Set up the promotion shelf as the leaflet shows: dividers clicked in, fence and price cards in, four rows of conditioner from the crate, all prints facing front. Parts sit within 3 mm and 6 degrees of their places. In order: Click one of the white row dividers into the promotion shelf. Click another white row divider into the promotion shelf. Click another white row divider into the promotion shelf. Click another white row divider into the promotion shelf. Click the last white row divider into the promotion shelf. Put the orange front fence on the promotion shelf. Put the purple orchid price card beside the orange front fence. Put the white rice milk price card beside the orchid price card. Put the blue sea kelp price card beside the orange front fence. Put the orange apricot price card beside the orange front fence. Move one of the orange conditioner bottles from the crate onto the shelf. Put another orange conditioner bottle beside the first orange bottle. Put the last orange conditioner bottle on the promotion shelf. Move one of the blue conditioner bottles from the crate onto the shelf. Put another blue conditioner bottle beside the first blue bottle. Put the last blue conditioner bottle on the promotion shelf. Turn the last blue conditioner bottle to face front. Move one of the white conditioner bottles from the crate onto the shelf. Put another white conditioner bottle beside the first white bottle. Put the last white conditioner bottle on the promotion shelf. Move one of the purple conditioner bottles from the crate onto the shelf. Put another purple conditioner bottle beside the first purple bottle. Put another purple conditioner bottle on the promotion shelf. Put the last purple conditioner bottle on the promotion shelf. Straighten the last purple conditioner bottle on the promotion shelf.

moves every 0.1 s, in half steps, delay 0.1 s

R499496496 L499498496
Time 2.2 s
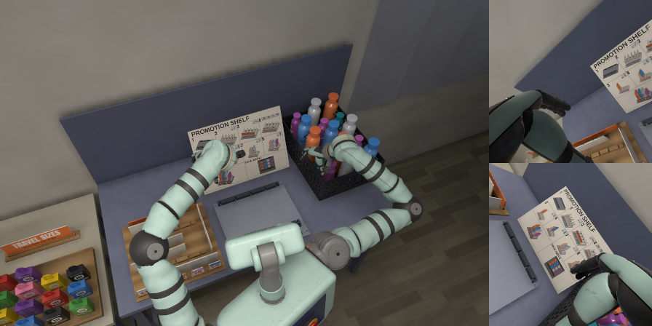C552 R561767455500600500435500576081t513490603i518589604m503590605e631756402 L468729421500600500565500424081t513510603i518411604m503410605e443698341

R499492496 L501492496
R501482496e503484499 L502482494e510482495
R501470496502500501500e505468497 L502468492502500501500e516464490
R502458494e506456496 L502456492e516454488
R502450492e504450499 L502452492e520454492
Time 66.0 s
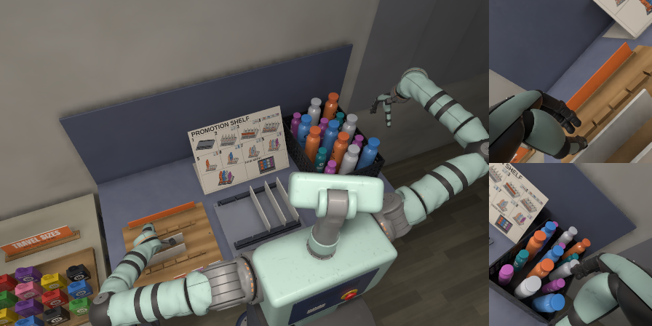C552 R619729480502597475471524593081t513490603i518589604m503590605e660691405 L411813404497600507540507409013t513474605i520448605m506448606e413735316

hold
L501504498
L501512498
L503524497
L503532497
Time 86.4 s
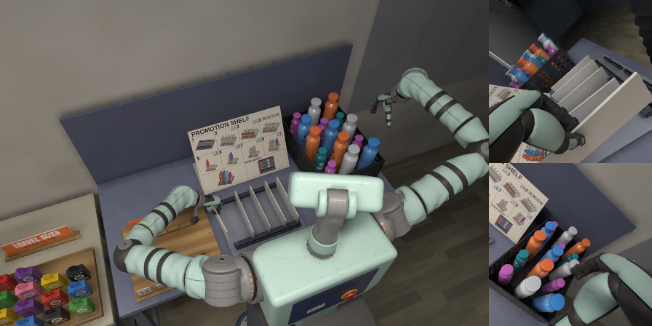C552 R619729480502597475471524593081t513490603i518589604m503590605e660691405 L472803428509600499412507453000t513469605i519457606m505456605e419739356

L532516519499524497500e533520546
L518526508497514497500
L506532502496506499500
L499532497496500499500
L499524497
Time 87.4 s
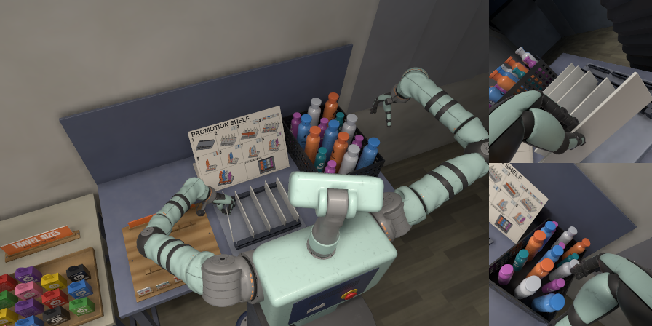C552 R619729480502597475471524593081t513490603i518589604m503590605e660691405 L480813433511599492404508472000t513469605i519457606m505456605e429747368

hold
hold
Lt501490497i500503499m500504497
L497496497
hold
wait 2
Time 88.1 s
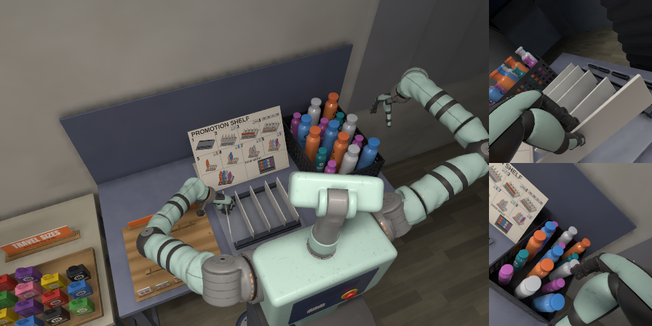C552 R619729480502597475471524593081t513490603i518589604m503590605e660691405 L480813433511599492404508472000t512469605i520457606m505456604e429747368

L501496498501498503500
L501496498499494502500
L501496496499490504500
L501498496498486506500
L503498497498484506500
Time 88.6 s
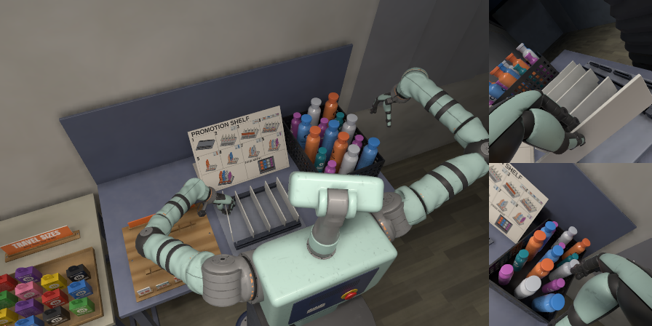C552 R619729480502597475471524593081t513490603i518589604m503590605e660691405 L480813433509599492406506467000t512469605i520457606m505456604e429747368

L503496499498484506500
L501496498497488503500
L501496496497494501500
hold
L499498497502498501500
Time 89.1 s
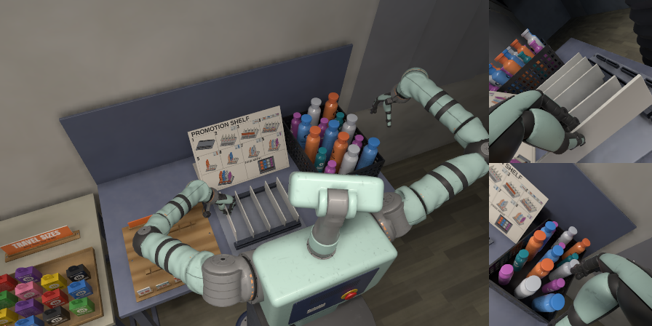C552 R619729480502597475471524593081t513490603i518589604m503590605e660691405 L481813433506599490410501456000t512469605i520457606m505456604e427744367

hold
L499496497500500500500
hold
L499498497
L499504497
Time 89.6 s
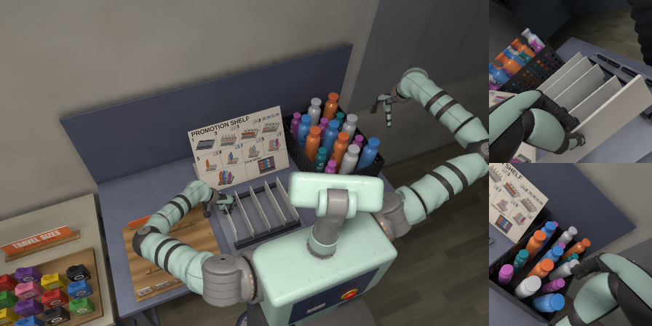C552 R619729480502597475471524593081t513490603i518589604m503590605e660691405 L481813433506599491410501456000t512469605i520457606m505456604e427744367

L499508497497500501500
L501510498
L501508498
L497504497
L495502496
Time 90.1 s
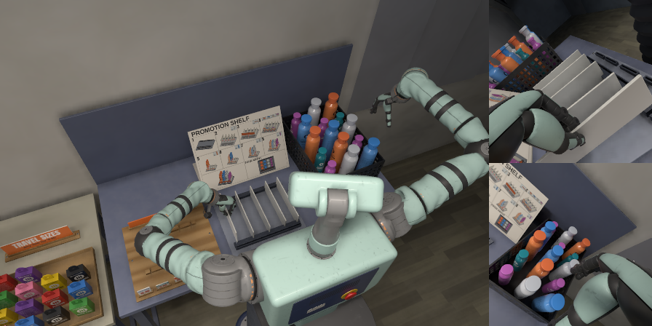C552 R619729480502597475471524593081t513490603i518589604m503590605e660691405 L481815433505599489410500456000t512469605i520457606m505456604e428746368

L495500496500498500500
L495498496
L495498496
L495500496t503490497
L497504497
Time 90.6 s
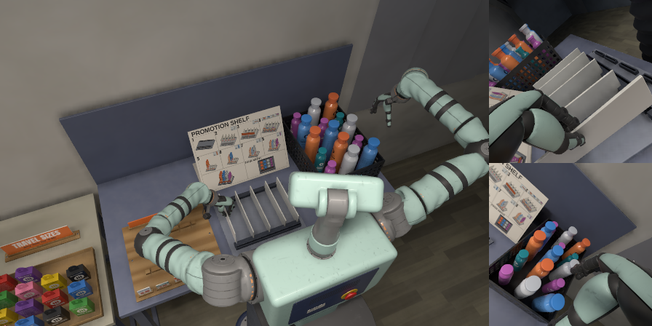C552 R619729480502597475471524593081t513490603i518589604m503590605e660691405 L480816433505599489411500455000t512469605i520457606m505456604e428746367

L500506500501502498500
hold
L501498498500500500500
hold
hold
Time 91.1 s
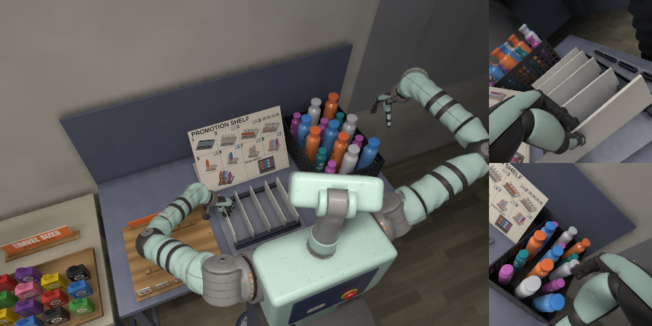C552 R619729480502597475471524593081t513490603i518589604m503590605e660691405 L480818433506599489410500456000t513469605i520457606m505456604e429747367

L498502499499500504500
L495508503498502506500
L497510501501502504500
L500508500503500503500
L501504498506498502500
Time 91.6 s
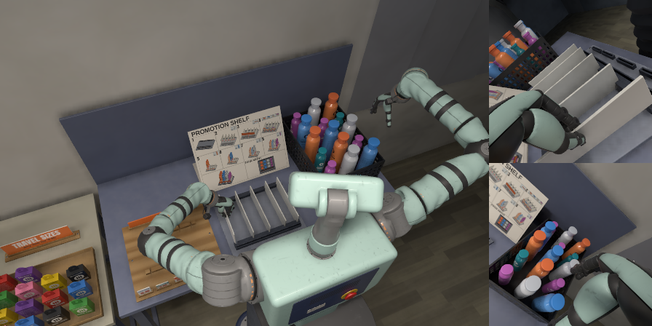C552 R619729480502597475471524593081t513490603i518589604m503590605e660691405 L480820433503599489410497456000t513469605i520457606m505456604e430748369

L503502497508496502500
L505500497506496502500
L506500500502496501500
L508502501
L507502498502498501500
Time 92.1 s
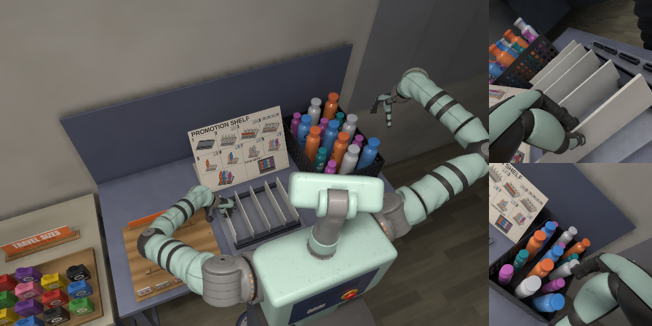C552 R619729480502597475471524593081t513490603i518589604m503590605e660691405 L481821434501600493411498454000t513469605i520458606m505456604e430748368

L499502496506500502500
L497500491508502501500t502490497i499502499m499503499
L497502491508500502500e492496491
L497502491506500502500
hold
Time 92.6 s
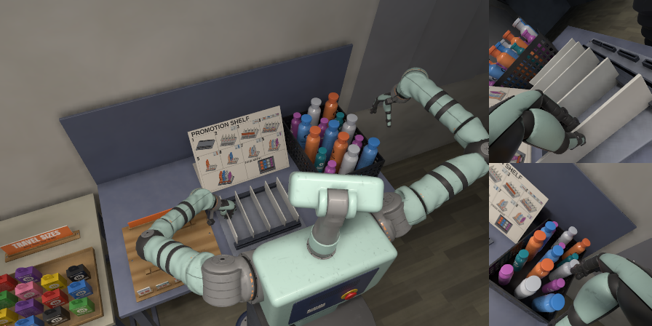C552 R619729480502597475471524593081t513490603i518589604m503590605e660691405 L481822433499600498412498453000t513469605i520457606m505455605e429748366

hold
hold
L499504497t502485494i499504498m500506497
L499510497t503481492i498507497m500508496
L499512497t503480492
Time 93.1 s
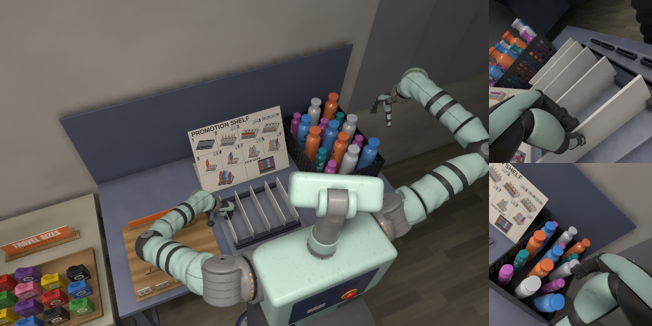C552 R619729480502597475471524593081t513490603i518589604m503590605e660691405 L481823433499600499411499454000t513469605i520458606m505456605e429749366

L499514497t503481492
L497514497
hold
L497504497
L497496497
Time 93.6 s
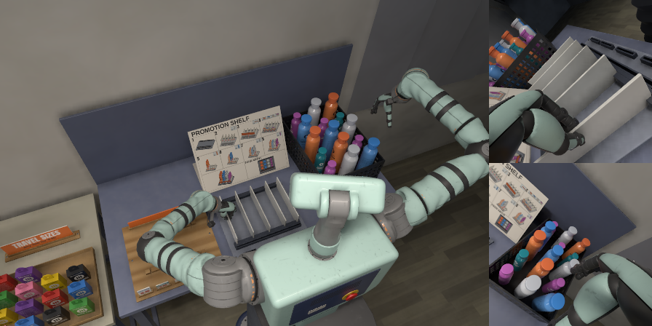C552 R619729480502597475471524593081t513490603i518589604m503590605e660691405 L481823433499600499411499454000t512469604i519458605m505457604e429749366

L497490497
L497486497
hold
hold
Lt502485495i499504499m499506497
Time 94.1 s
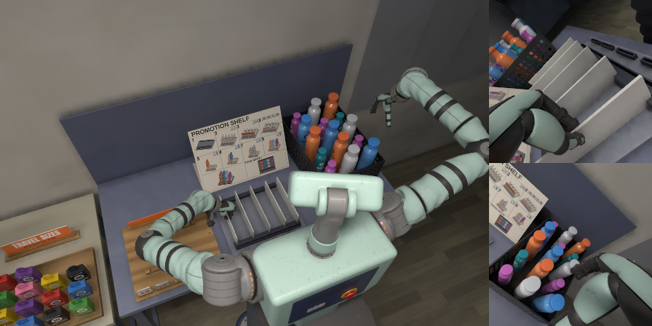C552 R619729480502597475471524593081t513490603i518589604m503590605e660691405 L481823433499600498411499454000t513468604i520458605m505456605e428749366

Lt501495499i500502500m500502499
Lt500501500i500499500m500499500
L499490497t500502500
Lt500502499i499499500m500499499
Lt500503499i500498500m500498499
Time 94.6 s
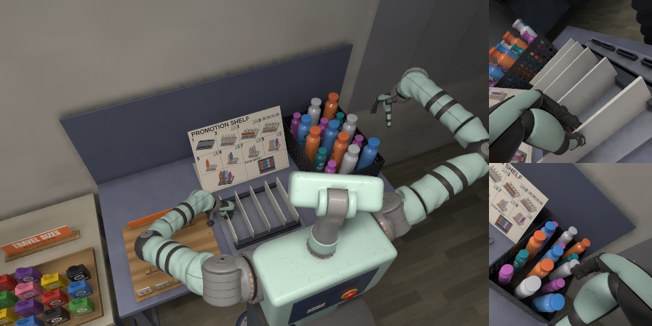C552 R619729480502597475471524593081t513490603i518589604m503590605e660691405 L481822433499600499411499454003t513470605i520456606m505454606e428748366

Lt500505500i499494500m500494500
Li500491500m500494500
Lt500502500i500493499m500496500
Li500497499m500499500
L499496497t500499500
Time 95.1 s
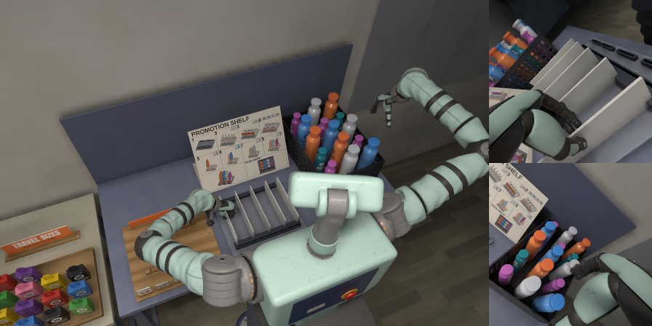C552 R619729480502597475471524593081t513490603i518589604m503590605e660691405 L481822433499600499411499454014t512474604i519448606m505448605e428748366

L499488497
L499476497500498500500i501500500
L488464498500494500500
L473460500503486499500
L447472502503470499500
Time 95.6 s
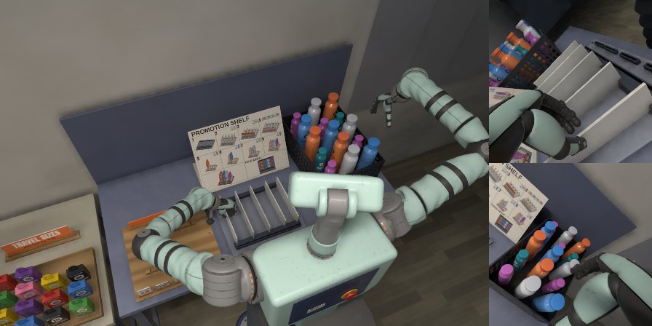C552 R619729480502597475471524593081t513490603i518589604m503590605e660691405 L480817433499600499413499452013t512473604i520448605m505448605e426745365

L423486503501458498500
L406492505501448496500
L394494508503440497500
L391496507504438499500
L389496506504436499500
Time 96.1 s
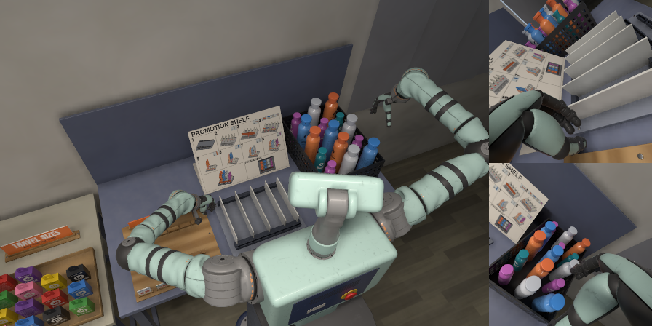C552 R619729480502597475471524593081t513490603i518589604m503590605e660691405 L458813435501600500440501420013t512473604i520448605m505448605e419739355

L389498506504436499500
L391498507504438501500
L390496509504438501500
L392496509504438501500
L401498506504444501500
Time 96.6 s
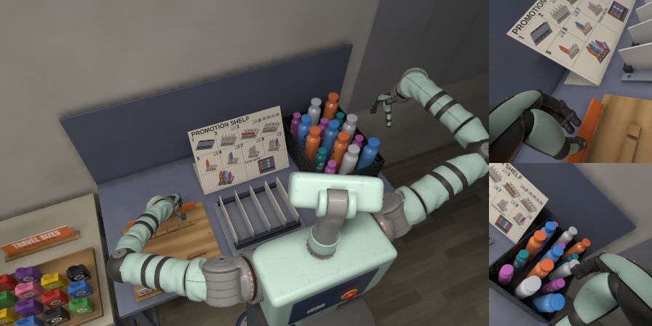C552 R619729480502597475471524593081t513490603i518589604m503590605e660691405 L427813437501600504497504400013t512473604i520448605m505448605e416738346

L417498505503452503500
L440498504503464503500
L466498502501478503500
L485498500
L496498499501498503500
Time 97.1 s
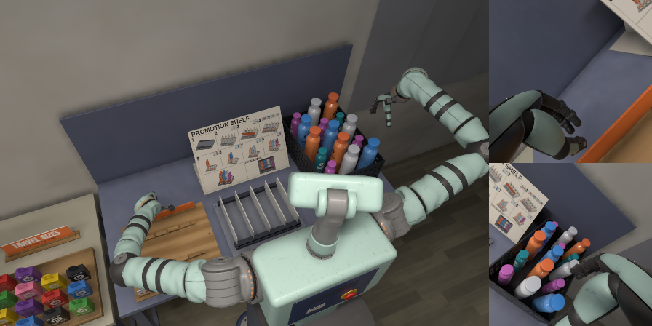C552 R619729480502597475471524593081t513490603i518589604m503590605e660691405 L407813439498600506536506407013t512473604i520448605m505448605e417742346

hold
hold
hold
hold
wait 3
L503506499
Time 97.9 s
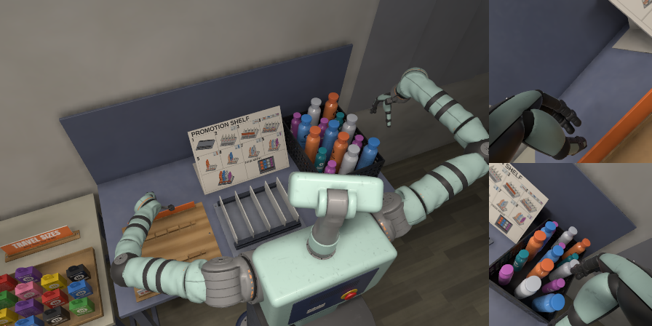C552 R619729480502597475471524593081t513490603i518589604m503590605e660691405 L407813439497600507537507407013t512473604i520448605m505448605e417743346

L503518499
L501534498
L501544498
L501542498
L501536498
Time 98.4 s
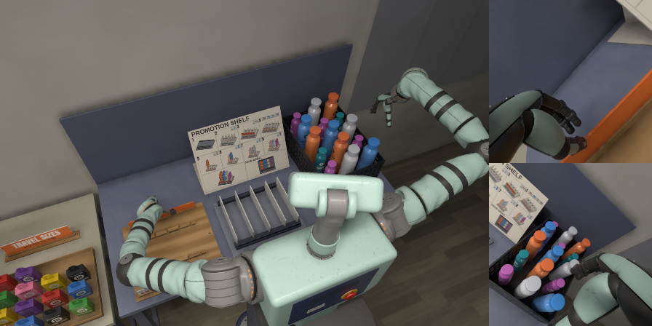C552 R619729480502597475471524593081t513490603i518589604m503590605e660691405 L407822439498600507537507407013t512473604i520448605m505448605e419747347

L501526496e509510511
L501518496
L501508498
hold
hold
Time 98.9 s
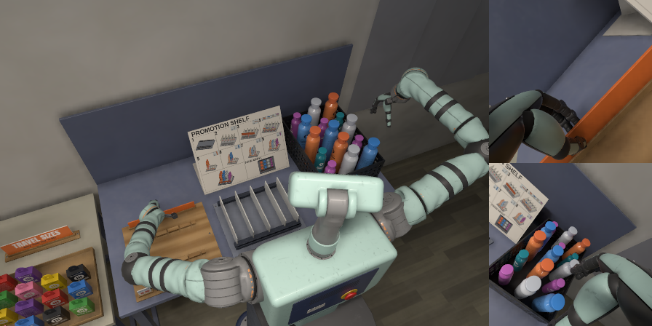C552 R619729480502597475471524593081t513490603i518589604m503590605e660691405 L407828439497600507536507407013t512473604i520448605m505448605e422750349

Lt500497500i500502500m500502500
Lt500495500i500504500m500504500
Lm500504500
Lt500495500i500504500m500505500
Lt500496500i500504500m500505500
Lt500496500i500504500m500505500
Lt500501500i500505500m500499500
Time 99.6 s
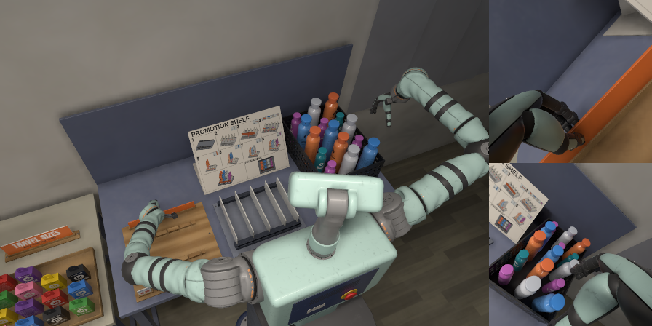C552 R619729480502597475471524593081t513490603i518589604m503590605e660691405 L407828439497600507536507407003t513468605i520453605m505453605e422750349

Lt500498499i499502500m500501499
Lt501493497i499502499m500503498
Lt501488496i498502498m499505498
L501496498t501490497
L501488498
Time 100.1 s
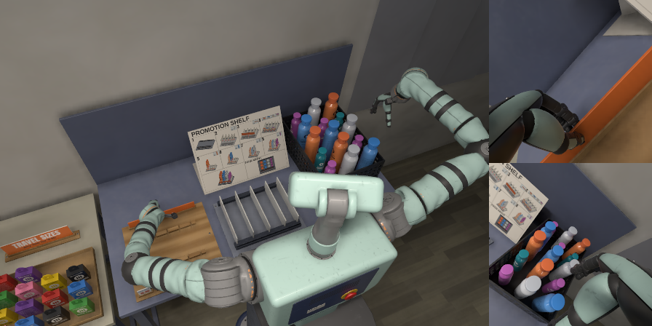C552 R619729480502597475471524593081t513490603i518589604m503590605e660691405 L407828439497600507537507407000t513467604i520454605m506454605e422750349

L501476498i499504499
L501456498m500505498
L501438498
L499428497
L501426498
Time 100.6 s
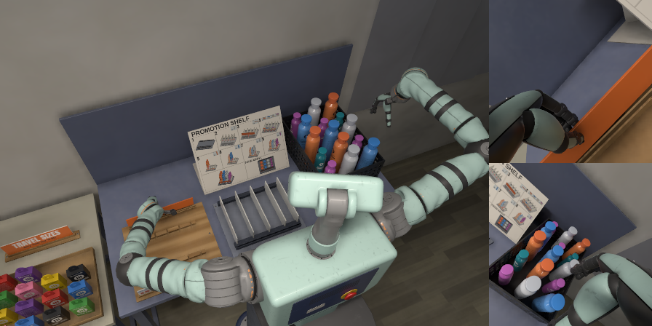C552 R619729480502597475471524593081t513490603i518589604m503590605e660691405 L407819439497600507537508407000t512467604i519454606m505455605e419746347

L503436497
L508448496
L521468488
L540484479
L563492468498498499500
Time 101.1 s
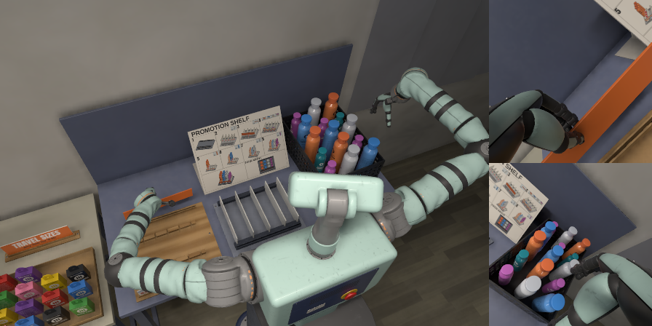C552 R619729480502597475471524593081t513490603i518589604m503590605e660691405 L409804438497600507537508407000t513467604i519454606m505455605e415738343

L582496459
L593498454501498498500
L597498454501498498500
L597500454e506520489
L597500454500498500500t500492497i500504498e508524494
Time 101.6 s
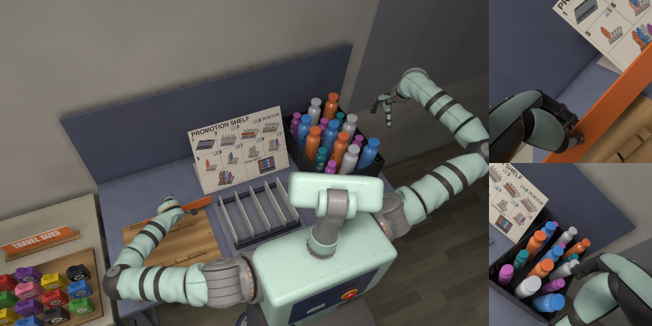C552 R619729480502597475471524593081t513490603i518589604m503590605e660691405 L432803427497600507538507408000t513467604i519454606m505455605e415741336

L598500452
L599498452498498499500
L599500452
L598500452
L597498454500498500500
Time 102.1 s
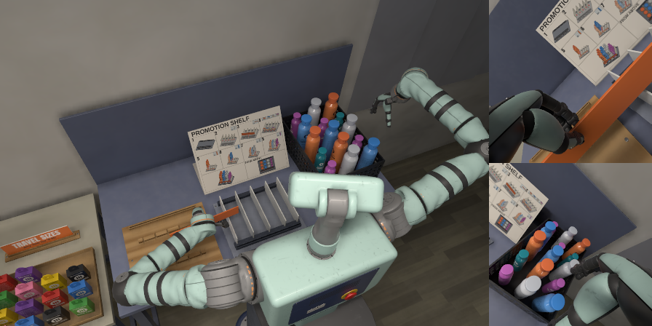C552 R619729480502597475471524593081t513490603i518589604m503590605e660691405 L456803416497600507540508409000t512467604i520454605m505455605e419752335

L597498454e550568514
L598500458498498499500e560572515
L597500466e577578516
L595500485499500502500e591576523
L596502504499500504500e603568533
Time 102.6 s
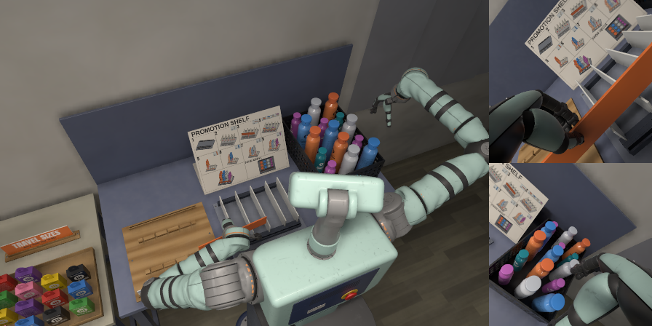C552 R619729480502597475471524593081t513490603i518589604m503590605e660691405 L486804403497600506541507409000t512467604i520454605m505455605e435772339

L595502524499500504500e607554545
L591504538499500504500e605538551
L578508538499500504500e588522547
L564514531499500504500e562506541
L540522519e533498529
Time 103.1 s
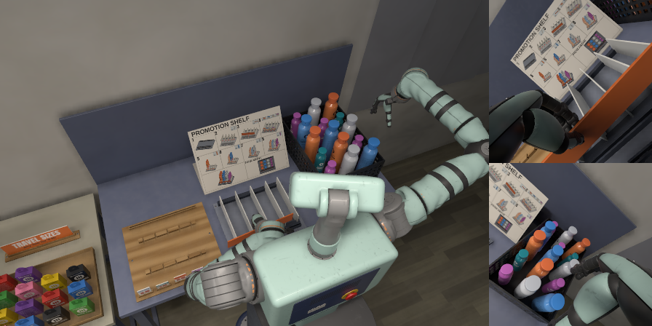C552 R619729480502597475471524593081t513490603i518589604m503590605e660691405 L512806411492600504542507409000t512467604i520454605m505455605e463785350

L518528508500500500500e506494519
L504528501
L499524497
L499514497
L499504497
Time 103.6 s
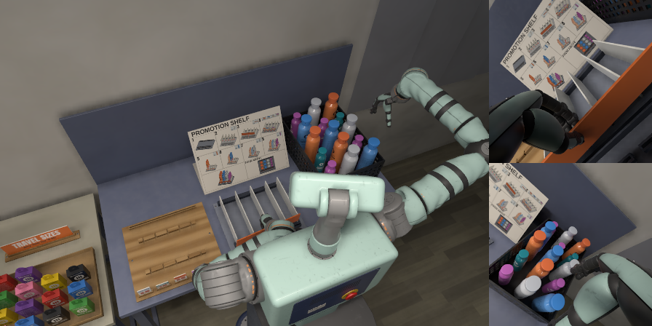C552 R619729480502597475471524593081t513490603i518589604m503590605e660691405 L518813414491600504542507409000t512467604i520454605m505455605e467784355

hold
hold
hold
hold
hold
hold
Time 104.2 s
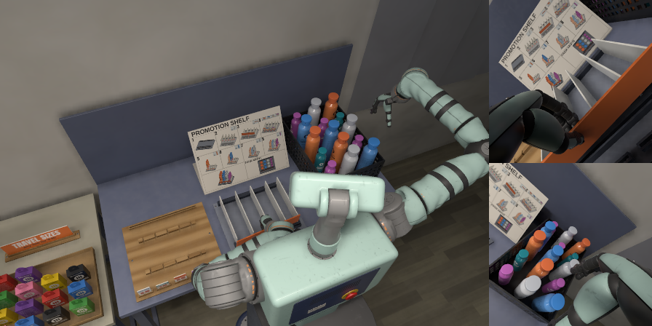C552 R619729480502597475471524593081t513490603i518589604m503590605e660691405 L518814414491600504542507409000t512467604i520454605m505455605e466784355

L499496497
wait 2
L497502503500506500500
L495508509497512501500
L495514509497512501500
L498516508498508499500
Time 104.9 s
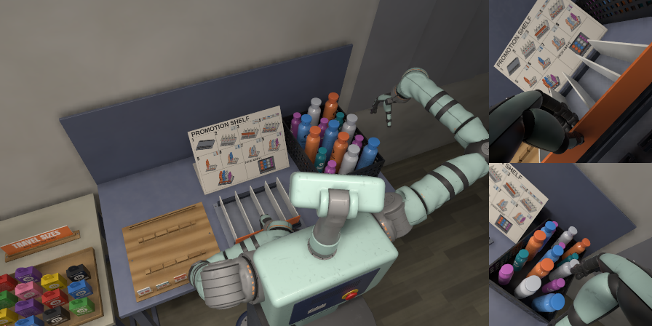C552 R619729480502597475471524593081t513490603i518589604m503590605e660691405 L517816415491599503536506407000t512467604i520454605m505455605e464783357

L499512502
L498508499499502502500
L499504497
L499500496
L499500496
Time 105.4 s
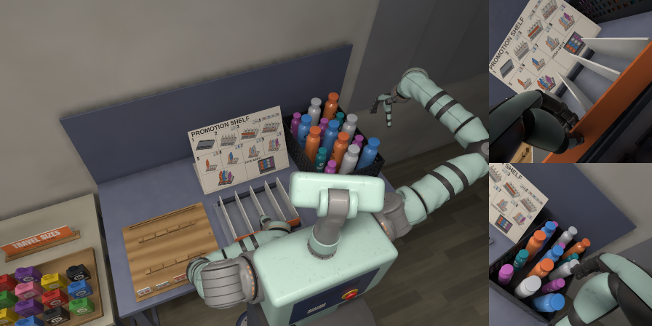C552 R619729480502597475471524593081t513490603i518589604m503590605e660691405 L517819416490599503533506406000t512467604i520454605m505455605e462781359

L499498496
L500498494500502500500
L502500494e496496507
L501504498
L499508502t499492498i499503499m500505497
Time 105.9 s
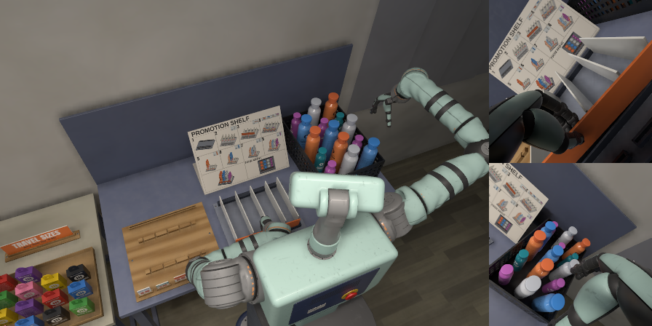C552 R619729480502597475471524593081t513490603i518589604m503590605e660691405 L518820415490599503533506406000t512467604i520454605m505455605e462781359

hold
hold
hold
L500502500499498496500
L501508503497498491500
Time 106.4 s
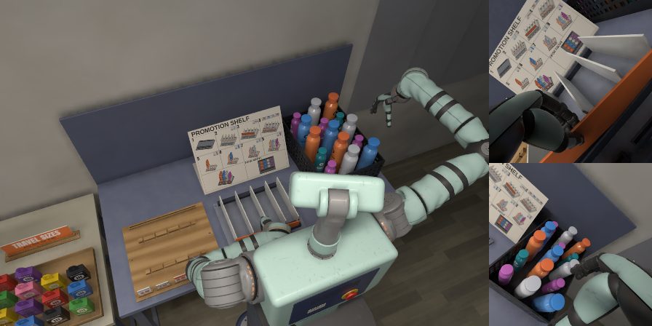C552 R619729480502597475471524593081t513490603i518589604m503590605e660691405 L518821416490600502533505406000t512467605i520454605m506455605e462780360

L504508501499500491500
L504508499
L501506498501500496500
L499504497502500494500
L497504497504500493500
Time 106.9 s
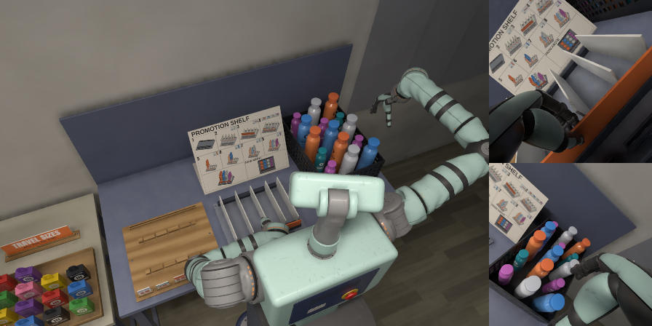C552 R619729480502597475471524593081t513490603i518589604m503590605e660691405 L519824416496600502534503406000t512467605i520454605m506455605e461780360

L495506496504500493500
L493506496502500494500
L495504496502500494500
L495502496
L497500497501500498500
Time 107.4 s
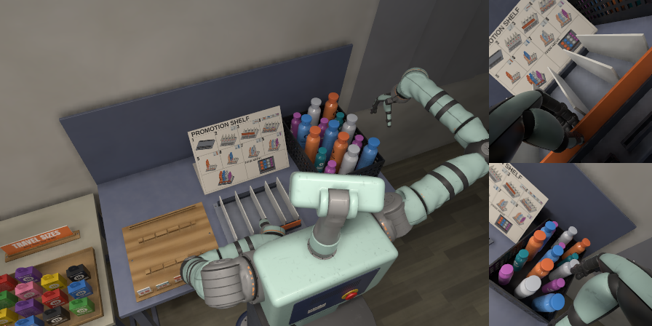C552 R619729480502597475471524593081t513490603i518589604m503590605e660691405 L518826416502600504534503406000t512467605i520454605m506455605e458779359

hold
hold
Lt500494498i500502500m499504499
Lt500498500i500501500m500501500
Lt500501500i500499500m500499500
Lt500501500m500499499
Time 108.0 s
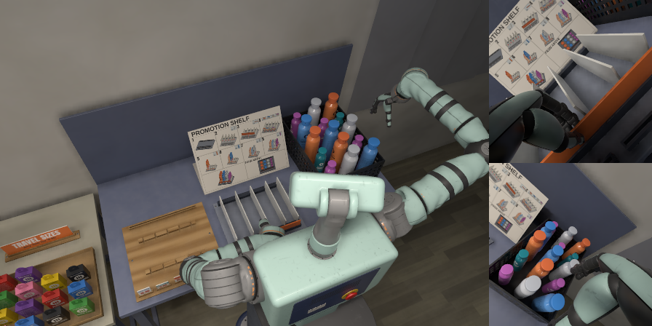C552 R619729480502597475471524593081t513490603i518589604m503590605e660691405 L518826416502600504534503406001t512468605i520454606m505455605e457779359

Lt500502499i500498499m500498499
Lt500502500i500497500m500497500
Lt500506500i500494500m500495500
L499496497t500505500i500496501
Lt500503499i500498500
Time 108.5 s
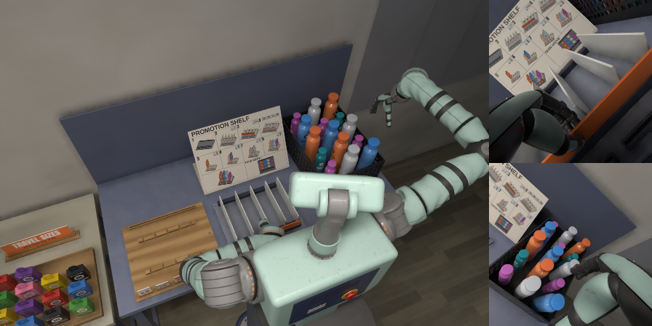C552 R619729480502597475471524593081t513490603i518589604m503590605e660691405 L518826416502600504534503406010t512472605i520449605m506450605e457779359

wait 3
Li500499500
hold
hold
R499492496 L501492498e511508480
R499478496e500482500 L501478498e537524436
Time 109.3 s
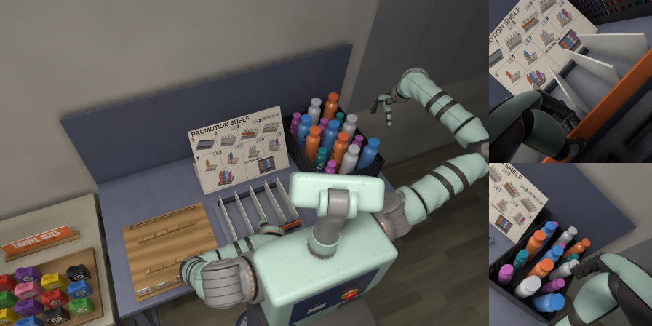C552 R619729480502597475471524593081t513490603i518589604m503590605e660691405 L518826416502600504534503406013t512474604i520448605m506448605e457779359

R499460496e502472501 L499464497e562522406
R497448495e501468503 L499452496502500501500e578508403
R497450495e501466504 L499450496e582494415
R499456497e501468504 L497456497e579482431
R497460501e501468503 L498462499e580474440
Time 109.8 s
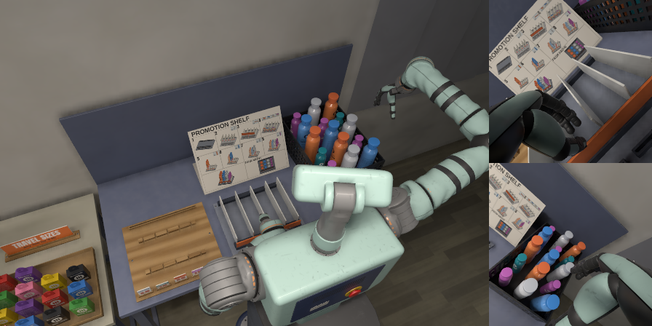C552 R619718479502597475471524593081t513490603i518589604m503590605e660684406 L518815416503600504533503406013t512474604i520448605m506448605e474782338

R497468501e502466501 L498470499e583468445
R498482499e503474499 L499484497e581470452
Le554484469
hold
R497496497
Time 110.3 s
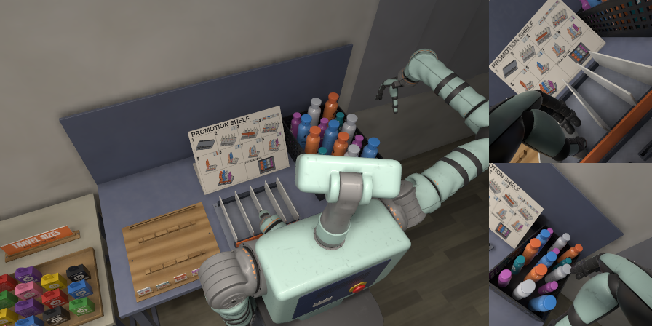C552 R619713480502597475471524593081t513490603i518589604m503590605e660676406 L518810416503600504534503406013t512474604i520448605m506448605e493775325

L496496499
hold
L492496493
L479496487
L458498474e456502480
